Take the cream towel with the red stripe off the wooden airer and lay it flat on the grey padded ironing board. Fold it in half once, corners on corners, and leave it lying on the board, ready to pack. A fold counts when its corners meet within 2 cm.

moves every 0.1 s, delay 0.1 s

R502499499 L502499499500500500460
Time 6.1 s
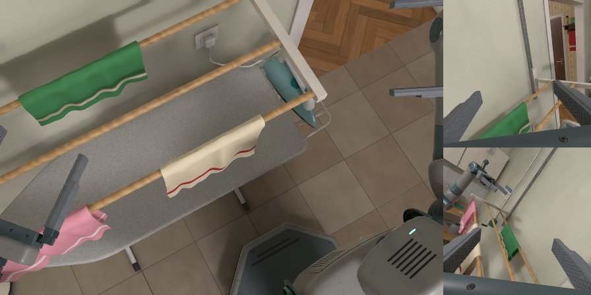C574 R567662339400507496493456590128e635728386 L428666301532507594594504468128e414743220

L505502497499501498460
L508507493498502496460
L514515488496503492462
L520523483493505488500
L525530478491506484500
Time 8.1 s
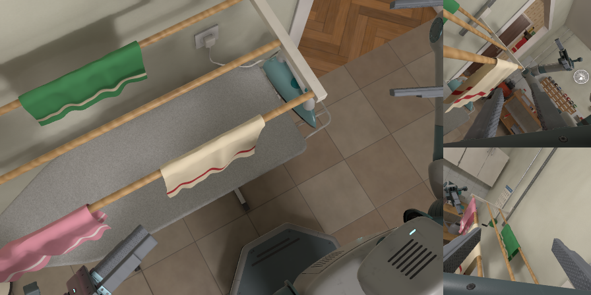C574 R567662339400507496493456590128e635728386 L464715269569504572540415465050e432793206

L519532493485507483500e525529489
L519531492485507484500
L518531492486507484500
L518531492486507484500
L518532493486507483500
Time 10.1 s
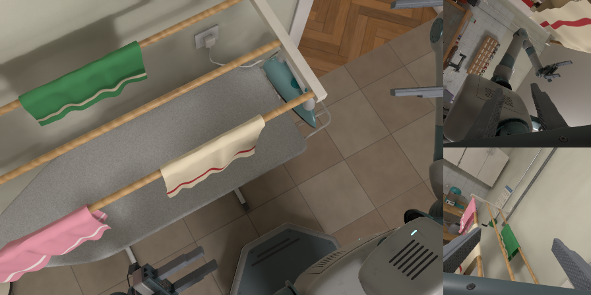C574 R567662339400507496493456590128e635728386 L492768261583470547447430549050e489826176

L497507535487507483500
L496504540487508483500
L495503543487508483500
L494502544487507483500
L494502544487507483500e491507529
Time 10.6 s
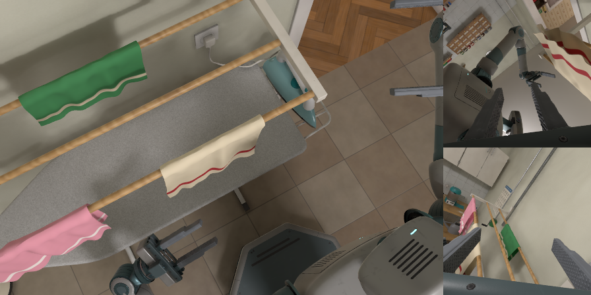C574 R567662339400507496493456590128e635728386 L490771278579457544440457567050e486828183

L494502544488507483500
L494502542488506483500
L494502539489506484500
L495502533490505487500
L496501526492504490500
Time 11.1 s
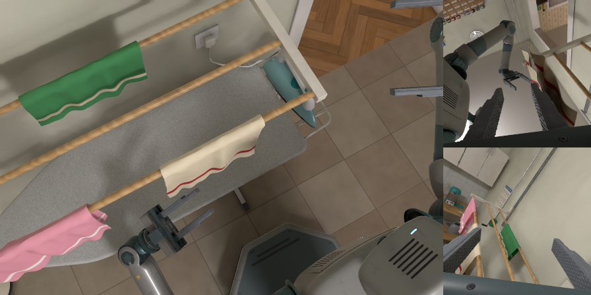C574 R567662339400507496493456590128e635728386 L488773297571445544440486579050e483831196

L497500520494503492500
L497500517495502493500
L499500512496502495500e501503510
hold
L500500501499500499500
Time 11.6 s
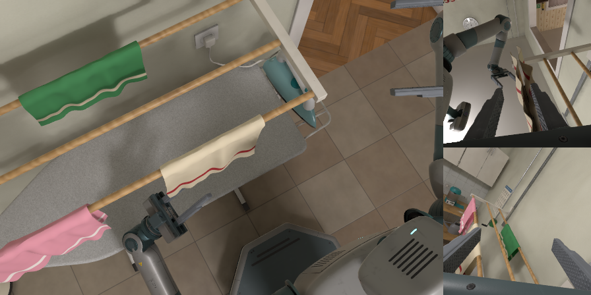C574 R567662339400507496493456590128e635728386 L486773305567441545444499583050e481832202

L500499499
hold
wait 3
L501499498
hold
hold
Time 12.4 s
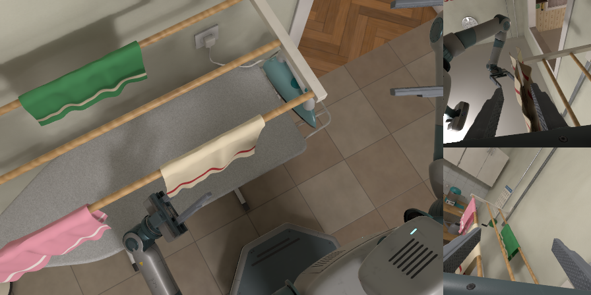C574 R567662339400507496493456590128e635728386 L486773305567441546443500582050e482832202

L500499498
hold
hold
L506493500500501500500
L513486502500502500500
L519480504
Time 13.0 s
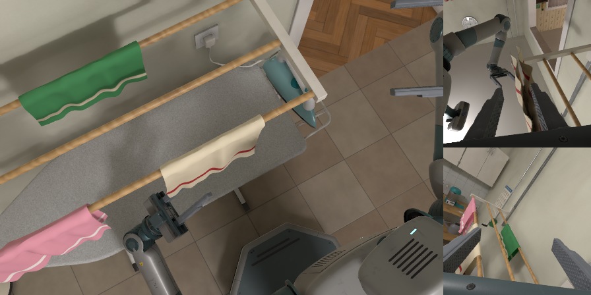C574 R567662339400507496493456590128e635728386 L487772305567441545444500583050e482832202

L522477505500502500500
L523477507
L523477508500501500500
L522478510e501503516
L522478511
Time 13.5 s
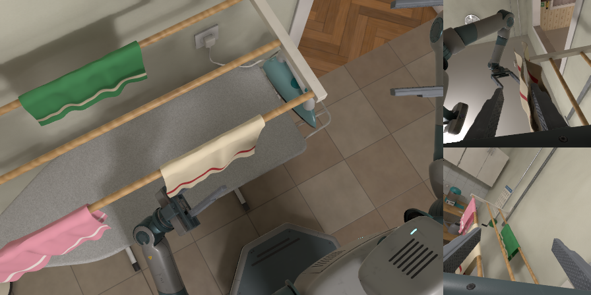C574 R568662339400507496493456590128e635728386 L497763309568441544446500584050e481832205

L522479512499500503500
L520480511497500506500
L515485508494500509500
L508491504493500511500
L503496500494500509500
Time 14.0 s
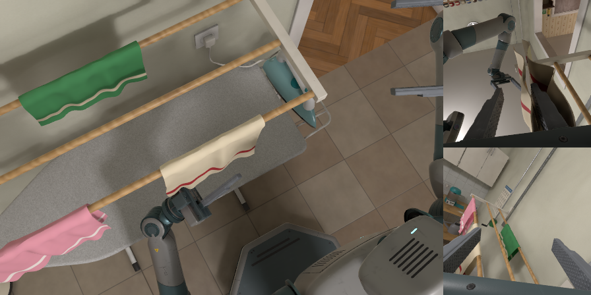C574 R568662340400507496493456590128e635728386 L505755314572448546446500584050e476831210

hold
hold
L501499499500500500460
L501499499500500500460
L501499499500500500464
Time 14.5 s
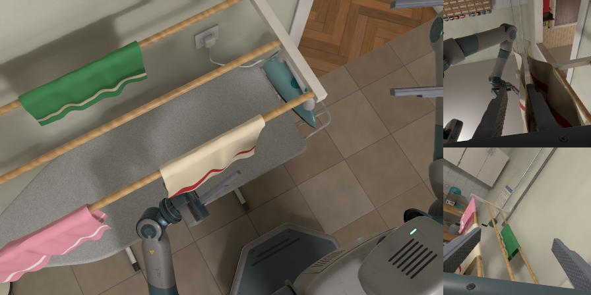C574 R567662339400507496493456590128e635728386 L505754314575455548446500584020e468827209

hold
hold
hold
hold
hold
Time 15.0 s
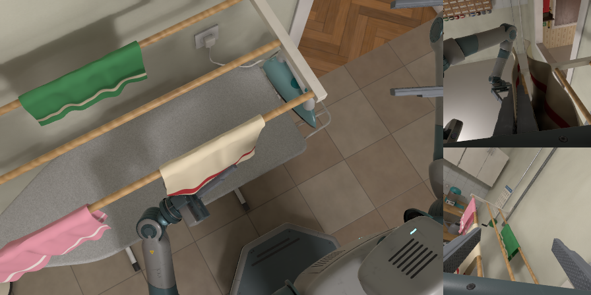C574 R567662339400507496493456590128e635728386 L505754314575455548446500584002e468827209

L500500499
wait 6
L502500496498501499500
L504502493494503497500
L506505489489505495500e496495484
L507507485486507494500
L509509482483508492500
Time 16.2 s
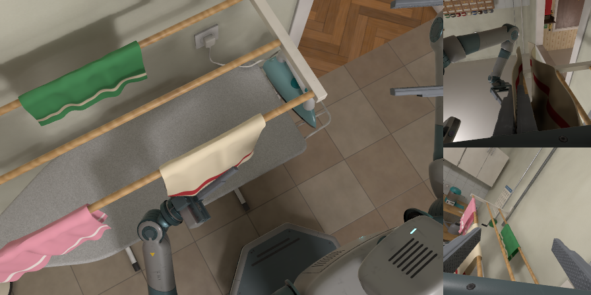C574 R567662339400507496493456590128e635728386 L506755312575456549449507586002e467826206

L509509481481509492500
L510510481480509491500
L510510481481509492500
L510511481481509491500e490483472
L510512481480509491500e491482473
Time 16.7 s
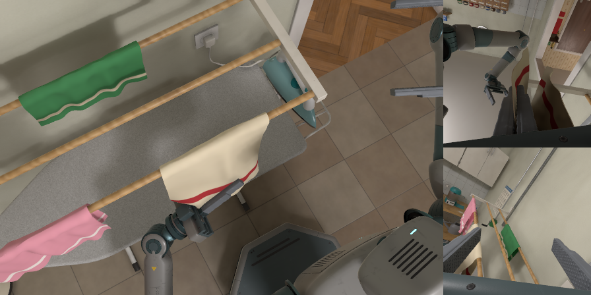C574 R567662339400507496493456590128e635728386 L510759305576460551462537585002e462819192

L510515482480509492500e491482473
L511518483480508492500
L511522485479507492500
L511525487479506492500
L511528488478506493500
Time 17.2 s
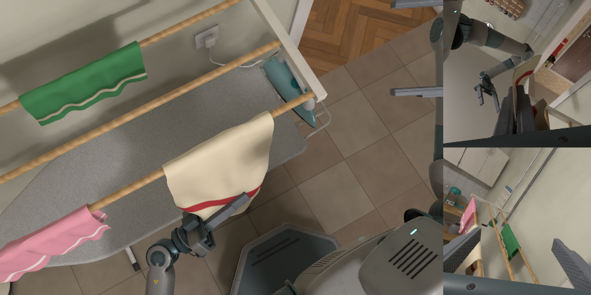C574 R567662339400507496493456590128e635728386 L514767298578466553479565573002e459811180

L511530488479505493500
L511530488478505494500e490480483
L511530488478505493500e489480486
L511530488478506493500e480473491
L511531488479506493500e476470495
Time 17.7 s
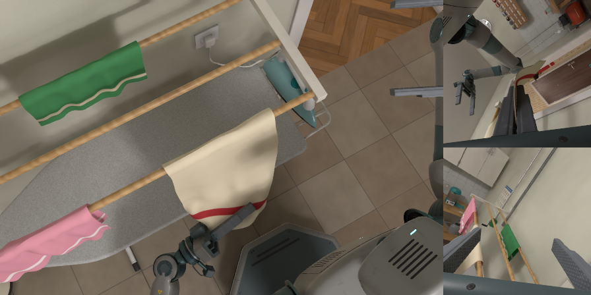C574 R567662339400507496493456590128e635728386 L519781292579476556494589546002e453800170

L511531488478505493500e473467499
R501500499 L511530488478505494500e475470502
L511530488478505494500e474471506
L511529488478505494500e477476509
L510528491478504492500e479480512
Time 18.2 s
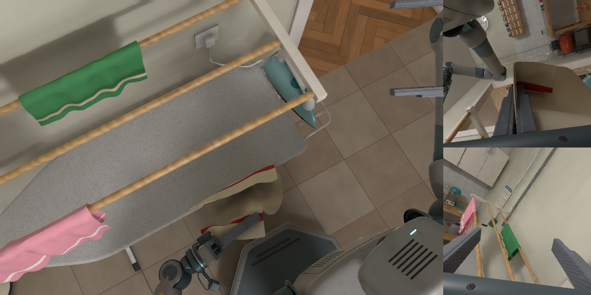C574 R567662339400507496493456590128e635728386 L523793288581485557505598518002e445789169

L509525494479503492500e480483514
L507521500479500491500e482486517
L506518504479498491500e483488517
L505514509479496491500e486491517
L504512512479495491500e488494516
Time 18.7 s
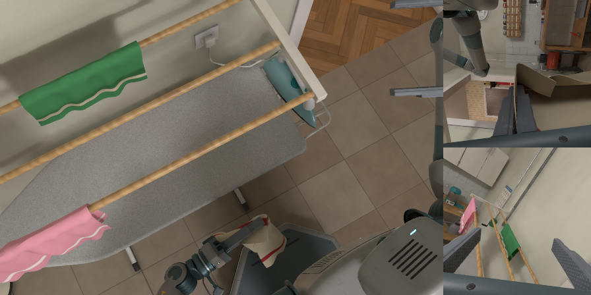C574 R567662339400507496493456590128e635728386 L527804287581492558519597486002e437782175

L503511513480494491500e490496516
L502511514480493490500e491498516
L502511514480493490500e492499516
L503511514480493490500e493501515
L503511513480493491500e495502514
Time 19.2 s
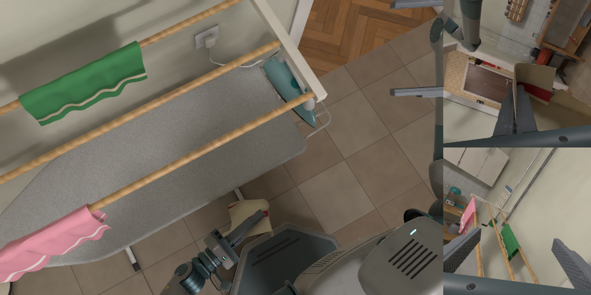C574 R567662339400507496493456590128e635728386 L528809293575500566535585460002e433781182

L503511513480493491500e497504513
L503511513480493490500e499506512
L503511513480493490500e501510510
L503511513480494490500
L503511512480494490500
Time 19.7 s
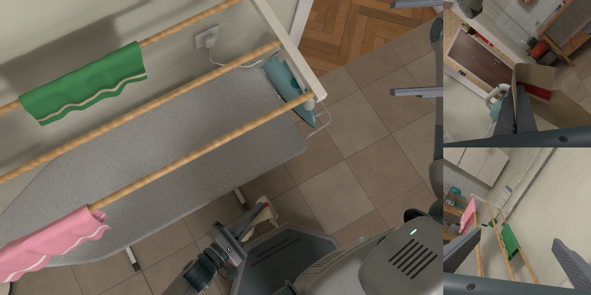C574 R567662339400507496493456590128e635728386 L529814299568510572552563442002e432783187

L503511512480493490500
L503511512480493490500e520528497
L503511512480493490500e523531496
L504511512480493490500e527534497
L503511512481493491500e529535498
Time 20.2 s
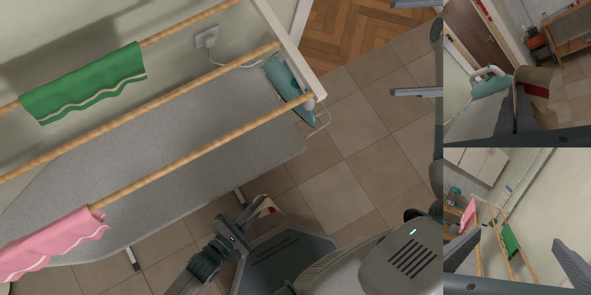C574 R567662339400507496493456590128e635728386 L530820305564523573565535432002e437792187

L503510511482494492500e530534499
L502508508485495493500e526528501
L502506505489496495500e520522501
L501503503494497497500e512513501
hold
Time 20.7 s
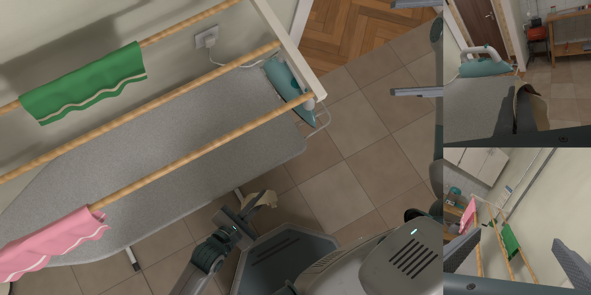C574 R567662339400507496493456590128e635728386 L531824309562533571573509432002e449805187

hold
hold
hold
hold
hold
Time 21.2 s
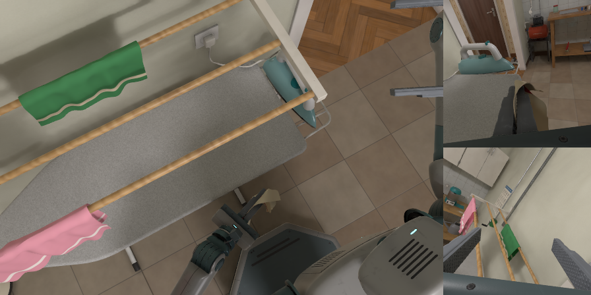C574 R567662339400507496493456590128e635728386 L531824310561534572574507433002e450807187

hold
hold
hold
hold
hold
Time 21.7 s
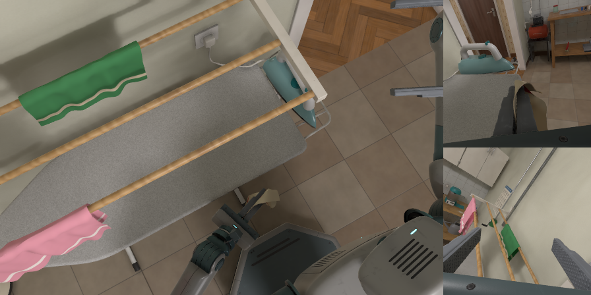C574 R567662339400507496493456590128e635728386 L531824310561534572574507433002e450807187

hold
hold
hold
hold
hold
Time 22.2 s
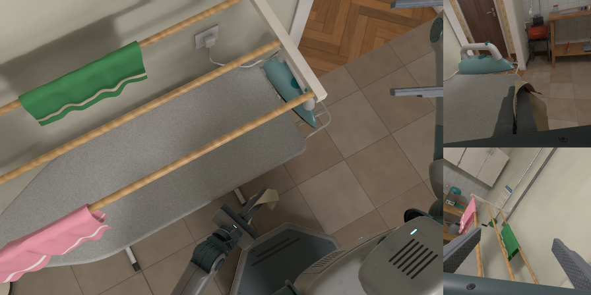C574 R567662339400507496493456590128e635728386 L531824310561534572574507433002e450807187

hold
hold
hold
hold
hold
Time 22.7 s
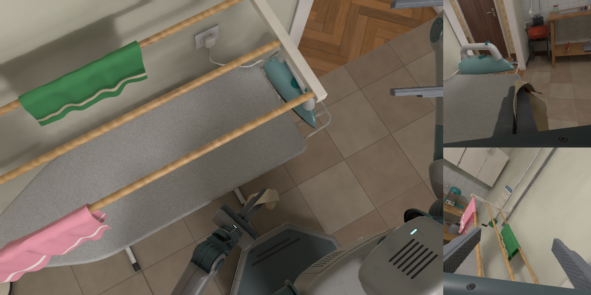C574 R567662339400507496493456590128e635728386 L531824310561534572574507433002e450807187

hold
hold
hold
hold
hold
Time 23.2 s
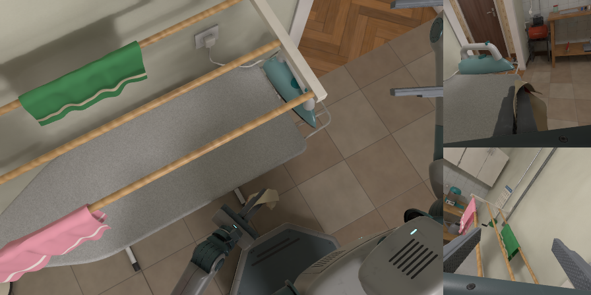C574 R567662339400507496493456590128e635728386 L531824310561534572574507433002e450807187

hold
hold
hold
hold
hold
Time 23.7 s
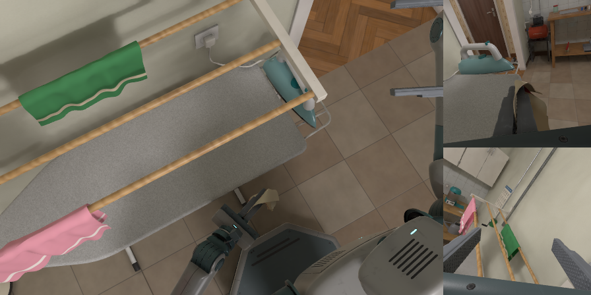C574 R567662339400507496493456590128e635728386 L531824310561534572574507433002e450807187

hold
hold
hold
hold
hold
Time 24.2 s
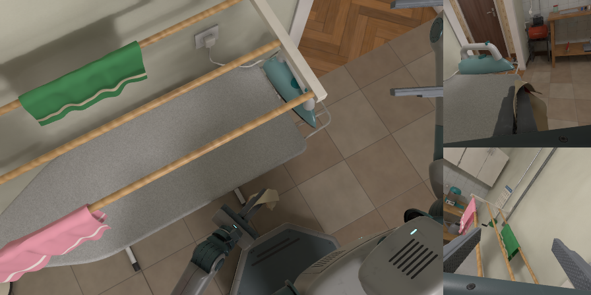C574 R567662339400507496493456590128e635728386 L531824310561534572574507433002e450807187

hold
hold
hold
hold
hold
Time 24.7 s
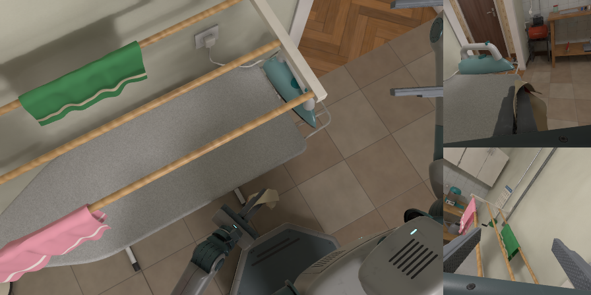C574 R567662339400507496493456590128e635728386 L531824310561534572574507433002e450807187

hold
hold
hold
hold
hold
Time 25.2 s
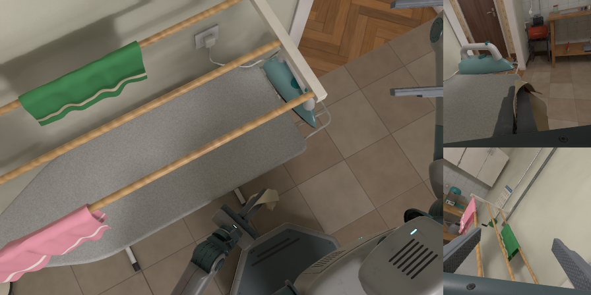C574 R567662339400507496493456590128e635728386 L531824310561534572574507433002e450807187

hold
L497506505500502501500
L492513513499504503500
L484522524499507505500
L478527533498508507500
L472529542499508508500
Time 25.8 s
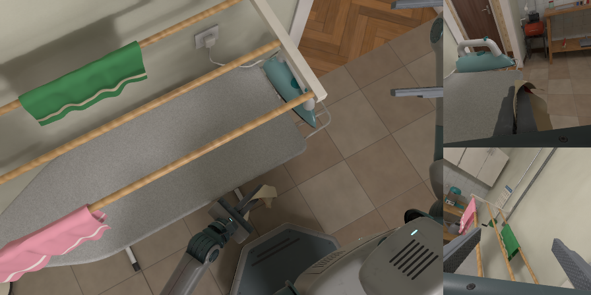C574 R568662339400507496494456590128e635728386 L528830315563537568570509429002e446806193

L469528547500507508500
L467522551501505507500
L465516553502502507500
L464511555503500506500
L462509556504499506500
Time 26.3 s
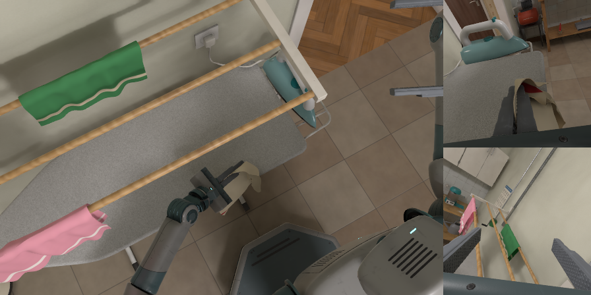C574 R567662339400507496493456590128e635728386 L514840337565543563563517424002e439803214

L459507555504497506500
L455505553505495506500
L451503549504492505500
L448502546504490505500
L444500543504488504500
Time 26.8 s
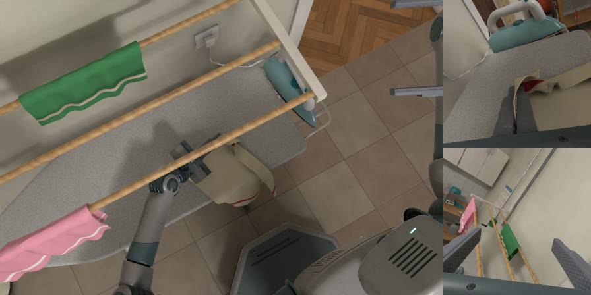C574 R567662340400507496494456590128e636728386 L495843361558544569565526429002e441805230

L440499539503486504500e500497519
L436499531502483503500e497495512
L433499522501481501500e494493504
L431499509500479500500
L431499498499477498500
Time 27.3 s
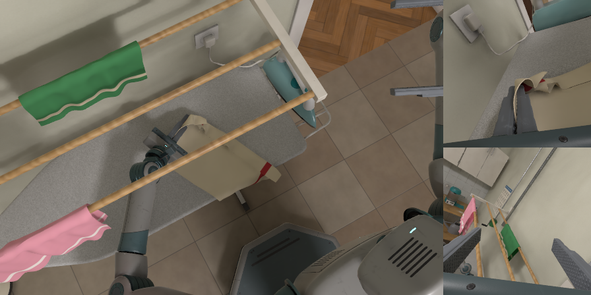C574 R568662340400507496493456590128e636728386 L468843376539543581579530446002e440804236

L434499488499476496500
L436499481499476495500
L439498475499477495500
L441498469499477494500
L443499464499477494500e518521466
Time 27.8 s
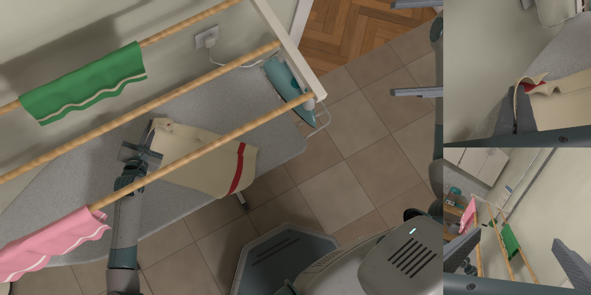C574 R567662339400507496493456590128e636728386 L439843369512544589594524475002e438802226

L445499459500477493500e531532466
L446500455500478494500e540538470
L446500451500479494500e543538475
L447501450500481494500e543535481
L449500450500483494500e542532487
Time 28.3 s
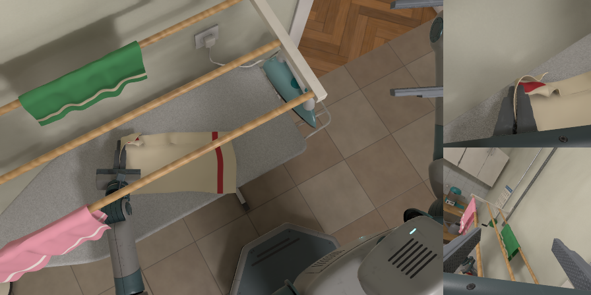C574 R567662339400507496493456590128e636728386 L415843351488544589599514506002e449813211

L452501451501485495500e539528493
L457501454501486496500e528519493
L466501463500489497500
L476500473500492498500
L486500484500495498500
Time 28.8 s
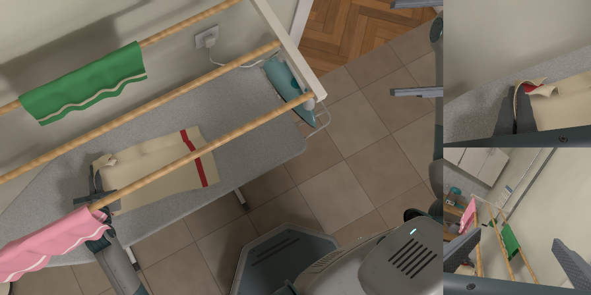C574 R567662339400507496493456590128e635728386 L395843331473545585596507527002e462822204

hold
hold
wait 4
L501498500
L502498500
hold
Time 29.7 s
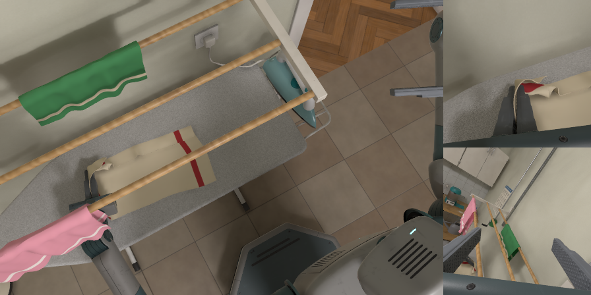C574 R567662339400507496493456590128e635728386 L393844329471545584595506529002e463822204

hold
hold
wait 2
L508493497500502501500
L517486493499505501500
L530476487498509502500
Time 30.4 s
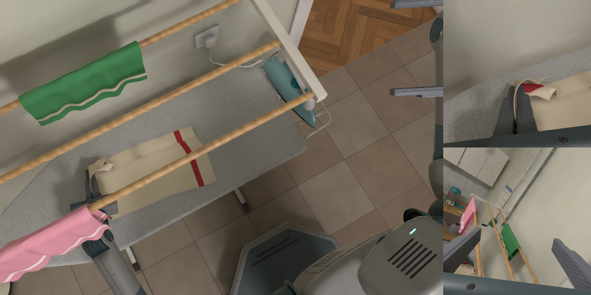C574 R567662339400507496493456590128e635728386 L395842329472545585596506528002e463823204

L540470483498513502500
L548465479498516503500e487478461
L553464475499518503500
L556466471499520503500
L557469468499521504500
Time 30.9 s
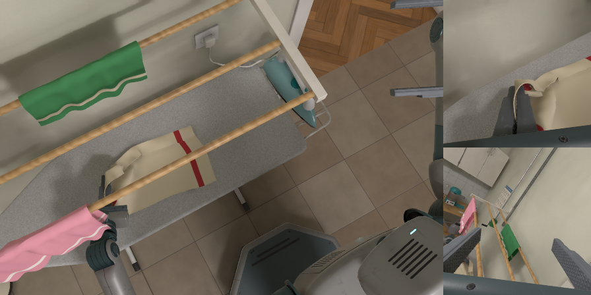C574 R567662339400507496493456590128e635728386 L413829321487547587599511509002e460816189

L558471466500522504500
L558473464500522505500
L558474463501522505500
L558475461501522504500
L558477460500523503500
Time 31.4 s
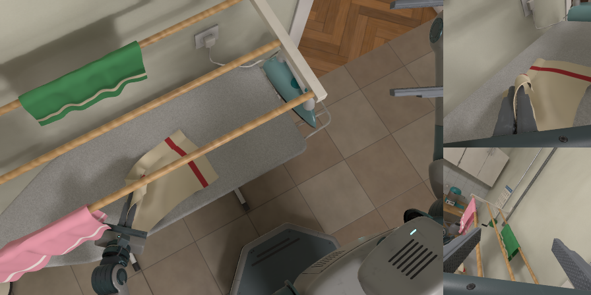C574 R567662339400507496493456590128e635728386 L437818305511547587596518478002e457803170

L557478459499523502500
L557480457498523501500
L556482454497522499500
L555484451496522496500
L554486449494522494500
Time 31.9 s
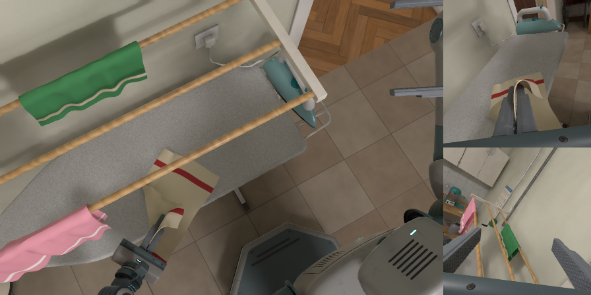C574 R567662339400507496493456590128e635728386 L461809287537550578584519449002e460792155

L554488448493522493500e507485482
L555491450493522493500e505487486
L557501463494521494500
L558512480496519495500
L553524505498515497500
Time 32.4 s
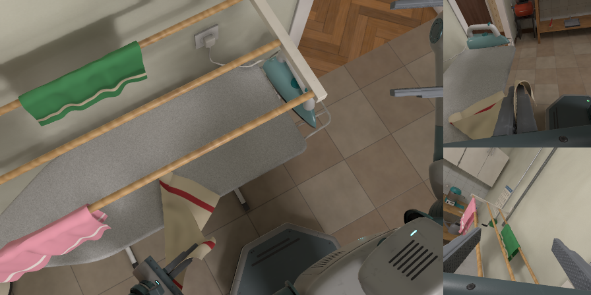C574 R567662339400507496493456590128e635729386 L485807267563552558565506424002e463786147

L544533524500510500500
L536537536502507501500e483529540
L533539541503504502500e493540544
L534537544504503502500e503548546
L536533546503501503500e510550549
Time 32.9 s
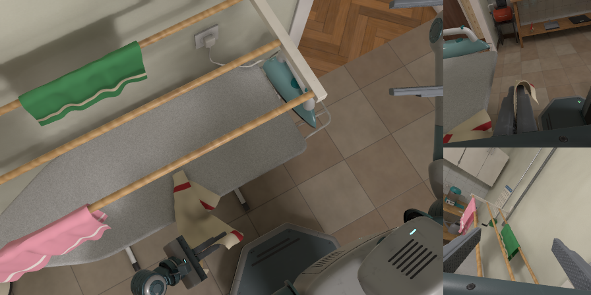C574 R567662339400507496493456590128e635728386 L503821279571551549554507416002e457794159

L539527548503500503500e517551550
L540522549503498503500e523550551
L540516548502497502500e527548550
L538510545502496502500
L532505536
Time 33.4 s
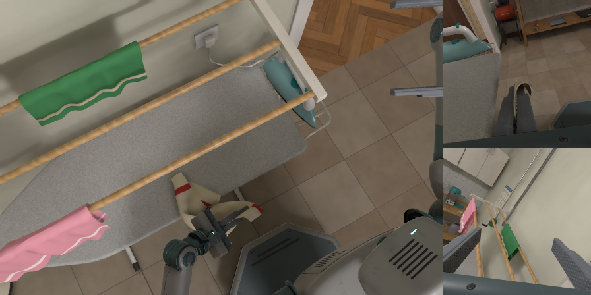C574 R567662339400507496493456590128e635728386 L521833302568551552555512417002e467819184

L524503526501497501500
L513501514
L506500506
hold
hold
